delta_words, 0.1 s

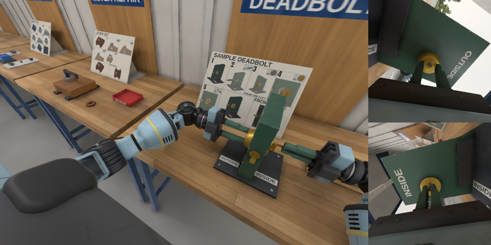R 304 352 292, -85 1 53, 1 100 0, 8. L 187 350 347, 85 0 -53, 12 -97 19, 28. Base. Camera 491, 0 65 76, 100 0 0

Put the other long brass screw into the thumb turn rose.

R left 4 away 2 close 8 L right 1 open 1 B500500500
